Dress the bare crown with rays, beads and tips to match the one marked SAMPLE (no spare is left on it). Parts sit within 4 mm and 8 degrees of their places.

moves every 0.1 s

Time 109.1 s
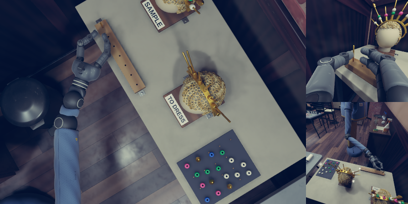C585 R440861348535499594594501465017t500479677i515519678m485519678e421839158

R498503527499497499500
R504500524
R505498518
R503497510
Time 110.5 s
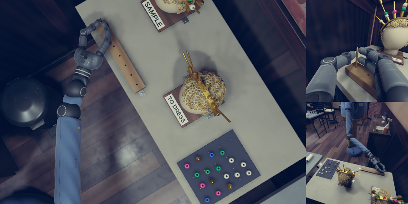C585 R442862358533500594594500467004t500486677i515513679m485513679e419836169

R500498500t500501499i500497499m500497499
Rt500504498i500497498m500497498
Rt500507496i500495497m500495497
Rt500510496i500494497m500494497
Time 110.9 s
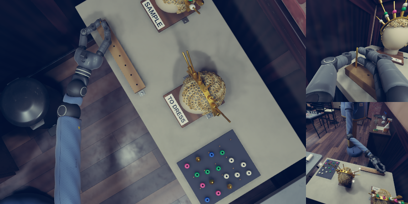C585 R442862359533500594594500467002t500487677i515511678m485511678e419836170

Rt500509496
hold
hold
R499484499
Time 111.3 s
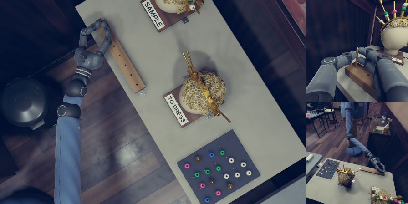C585 R442862359533500594594500467001t500488676i515511678m485511678e419836170

R500471498e511496497
R503462495501500501500e515496494
R508462490502501501500e515498490
R517469479503503503500e512502482
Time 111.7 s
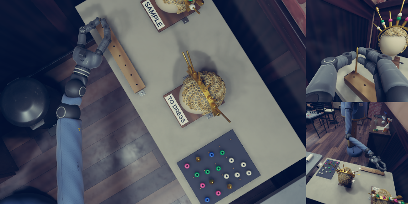C585 R444849357534499594594502466001t500488676i515511678m485511678e424835166

R527477467505505505500e510504474
R532482461506506507500e508505470
R533484460507507507500e507506470
R534484460507507507500e506506471
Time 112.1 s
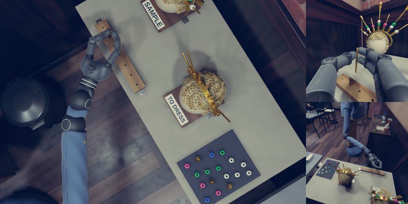C585 R456841342541497591591513460001t500488676i515511678m485511678e429837153

R534484459506507506500e505505471
R534483459506507506500e504503472
R534483460507507507500e503503473
R534484460507507507500e502503474
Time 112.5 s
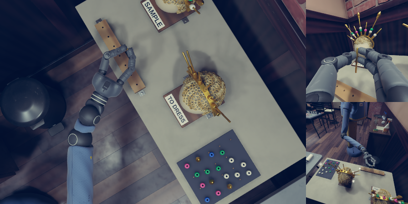C585 R471835325550494586585526453001t500488676i515511678m485511678e431839140

R533484460506508506500e502503475
R533484460506508506500e502502476
R533483461506507507500e501501477
R534483460506507507500e500501477
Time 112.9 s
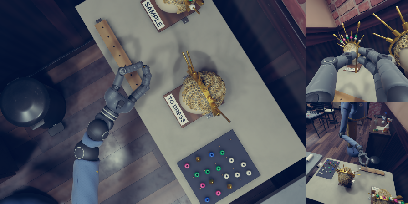C585 R486829308559493581577538448001t500488676i515511678m485512678e433839128

R534483460507507507500e501501477
R533484460507507506500e501500478
R533484461506507506500e500500480
R535484460506508507500e500499481
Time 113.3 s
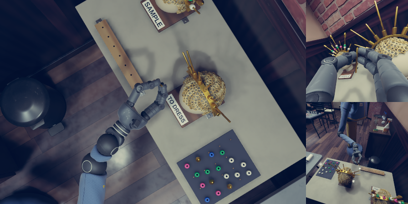C585 R500823292567492574567550445001t500488676i515511678m485511678e433839118

R535485461506508507500e501499482
R536486462506507506500e501499484
R538488463506507507500e501499485
R539490463506507507500e502498487
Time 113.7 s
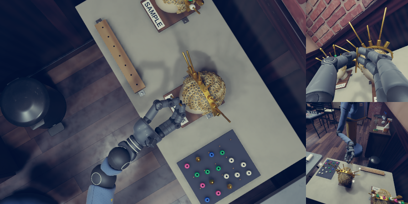C585 R516818276574494567556561444001t500488676i515511678m485512678e434839110

R540490464506508507500e502497489
R541492465506508507500e502498491
R542493466506507507500e503498492
R543495467506507507500e504498494
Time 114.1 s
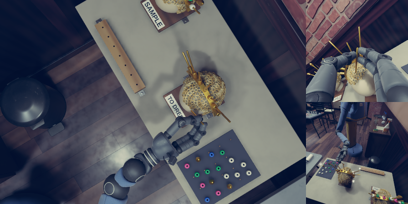C585 R533816261581497559543571444001t500488676i515511678m485512678e435837104

R543496469506507506500e505496497
R542498480505506505500e502500508
R538500492503505504500e490508524
R529501503e482513533
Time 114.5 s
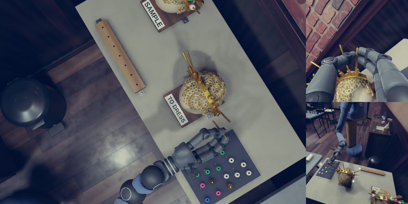C585 R552816253585499552533578447001t500488676i515511678m485512678e435838107

R517501508501501501500e482511532
R507500506e489506520
hold
R499499499
